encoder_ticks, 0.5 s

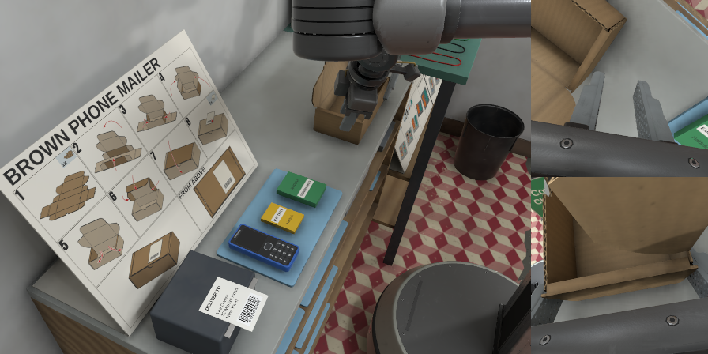R joints 62 40 -96 97 -30 5 49, 474 -94 875, 2 73 -68, 100 -3 0, 105. L joints 88 28 -110 121 -59 -25 19, 454 126 944, 22 -21 -95, -32 90 -28, 31. Torso joints 831. Base. Camera 281 895 1524, 29 -65 -70, -90 -43 2
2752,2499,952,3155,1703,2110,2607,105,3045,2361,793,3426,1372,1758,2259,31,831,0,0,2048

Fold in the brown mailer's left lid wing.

2754,2500,953,3159,1702,2109,2610,97,3015,2481,834,3379,1479,1872,2296,37,829,0,0,2048
